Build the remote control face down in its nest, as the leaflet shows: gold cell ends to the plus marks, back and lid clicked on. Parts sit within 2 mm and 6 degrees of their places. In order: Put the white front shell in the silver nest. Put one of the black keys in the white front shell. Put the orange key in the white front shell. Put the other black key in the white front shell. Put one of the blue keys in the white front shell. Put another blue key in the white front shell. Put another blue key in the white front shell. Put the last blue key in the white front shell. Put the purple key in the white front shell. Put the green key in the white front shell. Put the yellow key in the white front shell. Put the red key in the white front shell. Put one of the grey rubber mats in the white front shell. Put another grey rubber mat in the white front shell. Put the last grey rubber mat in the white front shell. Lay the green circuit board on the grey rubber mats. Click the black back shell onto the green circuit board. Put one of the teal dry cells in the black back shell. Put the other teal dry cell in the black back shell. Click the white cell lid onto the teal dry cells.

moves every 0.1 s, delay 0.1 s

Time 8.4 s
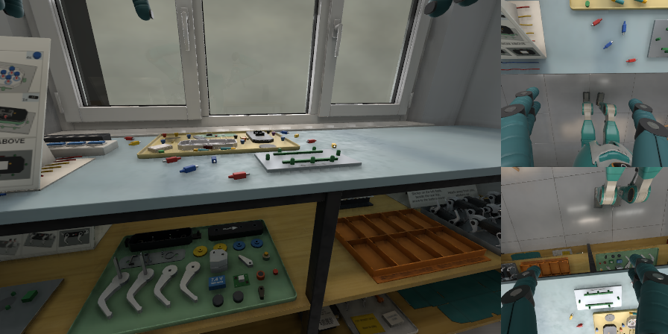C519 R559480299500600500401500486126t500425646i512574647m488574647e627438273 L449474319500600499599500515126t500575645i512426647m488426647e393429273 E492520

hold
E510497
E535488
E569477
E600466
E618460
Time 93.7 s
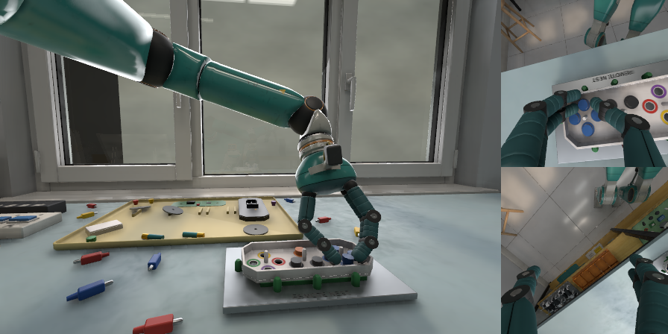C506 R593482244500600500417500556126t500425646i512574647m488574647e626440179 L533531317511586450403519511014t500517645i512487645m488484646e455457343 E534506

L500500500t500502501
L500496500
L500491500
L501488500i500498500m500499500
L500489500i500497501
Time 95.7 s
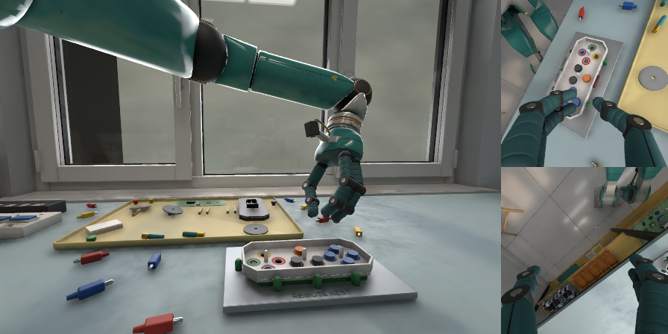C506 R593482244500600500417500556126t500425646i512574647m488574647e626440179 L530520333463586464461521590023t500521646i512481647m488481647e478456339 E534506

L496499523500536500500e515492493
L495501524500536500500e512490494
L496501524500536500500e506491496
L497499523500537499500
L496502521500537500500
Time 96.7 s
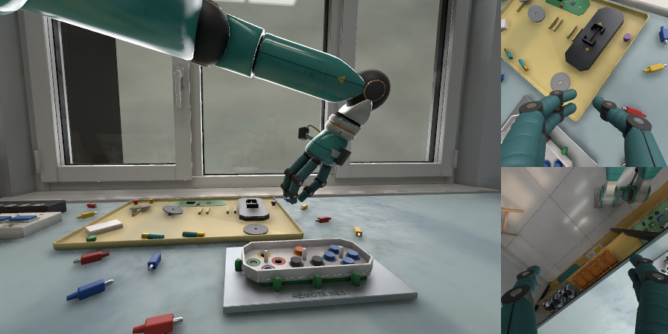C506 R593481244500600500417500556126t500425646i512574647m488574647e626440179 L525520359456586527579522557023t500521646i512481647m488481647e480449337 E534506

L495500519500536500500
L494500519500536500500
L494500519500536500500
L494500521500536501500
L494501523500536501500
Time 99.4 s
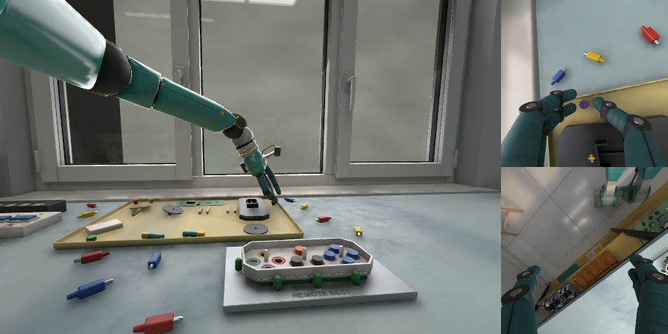C506 R593481244500600500417500556126t500425646i512574647m488574647e626440179 L516532399549586517488525404023t500521646i512481647m488481647e434461341 E534506

L500505500
hold
Lt500495500i500504500m500505500
Li500505500
Lt500494500i500505500m500506500
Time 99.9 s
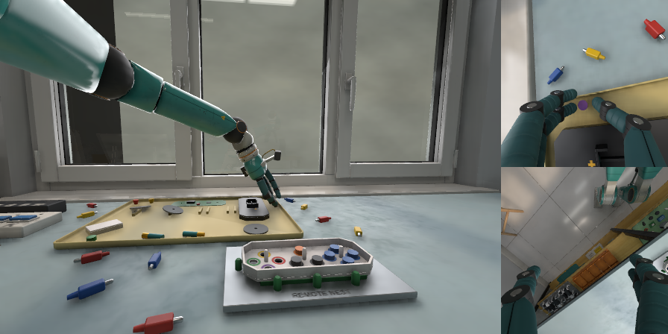C506 R593481244500600500417500556126t500425646i512574647m488574647e626440179 L517534399548586517488525404019t500518646i512482647m488483647e435462341 E534506

Lt500498500i500502500m500501500
Lt500496499i500503499m500503499
Lt500496498i500503499m500504499
hold
Lt500498499i500501500m500503499
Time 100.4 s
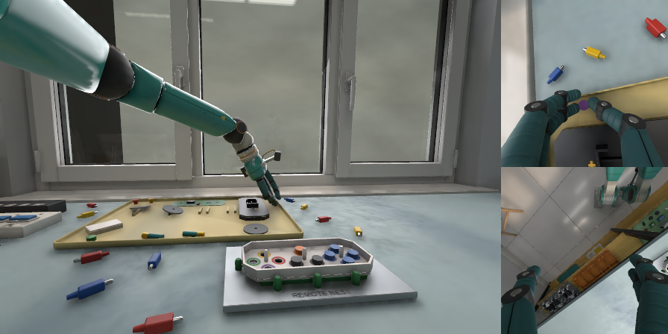C506 R593481244500600500417500556126t500425646i512574647m488574647e626440179 L516534399548586517488525404009t500513645i512487646m488486647e435463341 E534506

hold
hold
L500493500
L500487500
L500484500
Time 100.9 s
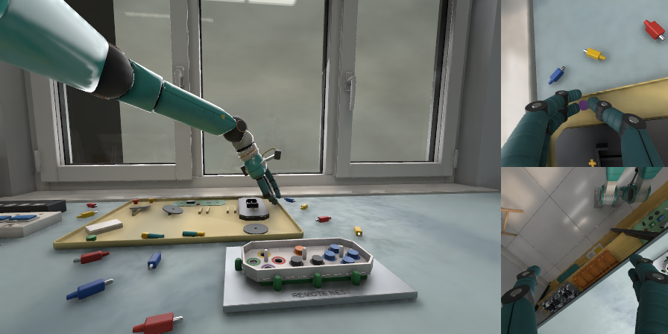C506 R593481244500600500417500556126t500425646i512574647m488574647e626440179 L517532399548586517488526404009t500513645i512488646m488486647e435462341 E534506

L500487500
L500491500
L500497500
hold
hold
L499497491500494500500
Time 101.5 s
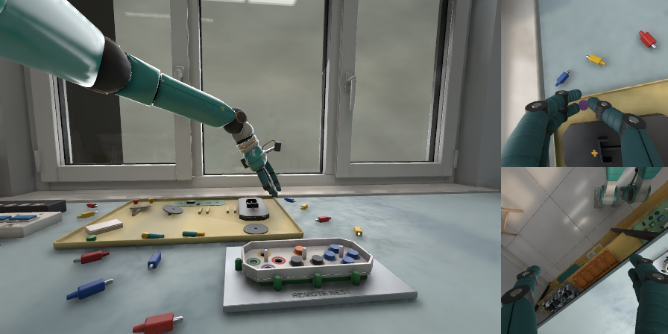C506 R593481244500600500417500556126t500425646i512574647m488574647e626440179 L516527399548586517488526404009t500513645i512488646m488486647e434460340 E534506

L498492481500488500500
L497488471499483500500
L497489464499479500500
L497491461499476499500m500504499
L498493461498475499500t500498500i500501500
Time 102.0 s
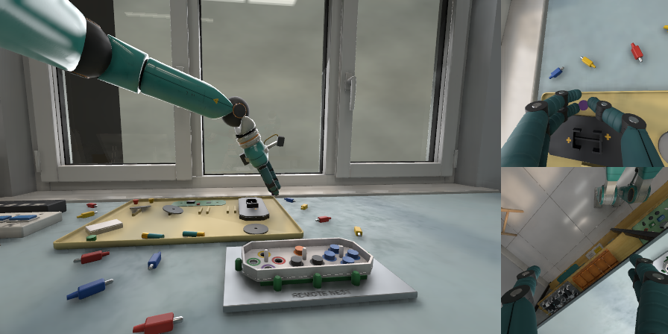C506 R593481244500600500417500556126t500425646i512574647m488574647e626440179 L515524388542586528511526404009t500513645i512488646m488486647e427453337 E534506

L497495460498473500500m500505498
L497496457498470500500t500497499
L497498455499468499500t500496499i500501500
L497499453499466499500
L496499451498466500500
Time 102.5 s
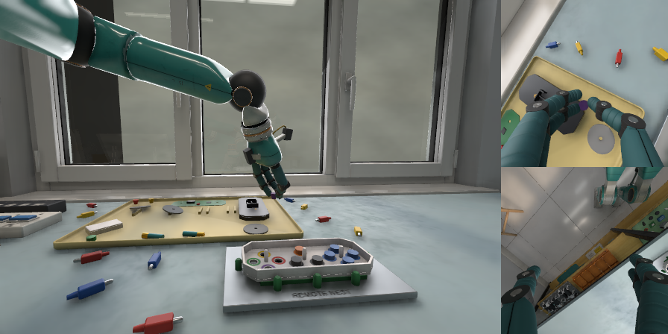C506 R593481244500600500417500556126t500425646i512574647m488574647e626440179 L513521366524586545558524422008t500513645i512489646m488487646e427450337 E534506

L495499448498468500500
L493499444499468500500
L492501443499469500500t500498499m500504499e549496506
L492503445499469500500e553497503
L493505451499468500500e551503501
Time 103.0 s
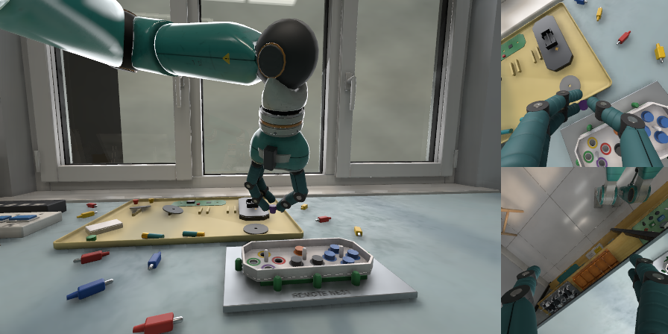C506 R593481244500600500417500556126t500425646i512574647m488574647e626439179 L509520335495586551593522472008t500513645i512489646m488487647e453449342 E534506

L494509457498469501500e549506497
L495513464498474501500e542500494
L497515473499481500500e534495492
L498516484499489500500
L499514493499495500500
